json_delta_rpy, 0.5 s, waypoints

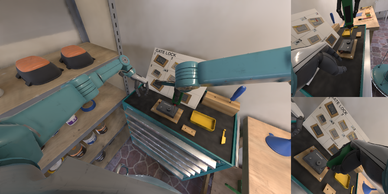R 480 -46 186, 4 -3 -100, 98 -21 5, 36, tips 15 20 124, 24 71 125, 7 71 125. L 537 156 93, -39 -16 -91, -37 93 0, 13, tips 15 -27 124, 15 -66 125, 6 -44 74. Base. Camera 106 21 543, 66 18 -73, 26 -97 0

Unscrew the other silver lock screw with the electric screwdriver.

{"right": {"position": {"x": -0.7, "y": -0.3, "z": -6.8}, "rotation": {"roll": 0.0, "pitch": 0.5, "yaw": 0.1}, "grip": 0.22, "thumb": {"thumb_x": 4.0, "thumb_y": 34.0, "thumb_z": -11.0}, "index": {"index_x": -2.0, "index_y": -16.5, "index_z": -4.5}, "middle": {"middle_x": -1.0, "middle_y": -16.5, "middle_z": -5.5}}, "left": {"position": {"x": 1.0, "y": 0.0, "z": -0.3}, "thumb": {"thumb_x": 0.5, "thumb_y": 0.3, "thumb_z": -0.3}, "index": {"index_x": -0.3, "index_y": -0.5, "index_z": 0.1}, "middle": {"middle_x": -0.6, "middle_y": 0.1, "middle_z": 0.1}}, "base": {"forward": -0.2, "left": 0.0, "turn_left": 0.0}}
